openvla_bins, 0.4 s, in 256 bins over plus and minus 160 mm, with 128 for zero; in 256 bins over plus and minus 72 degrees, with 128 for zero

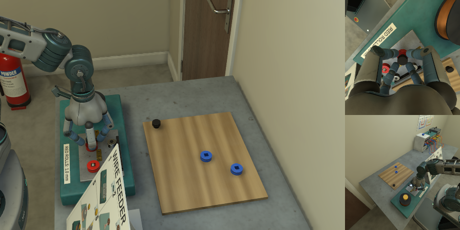R -234 67 1202, -2 74 67, 96 -18 22, 33, tips 0 -26 158, 26 0 157, 0 26 158, -26 0 158. Base. Camera 959, 2 -74 -67

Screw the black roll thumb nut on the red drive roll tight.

128 128 128 130 69 75 53 128 128 128 128 128 128 128 128 128 128 128 128 128 128 128
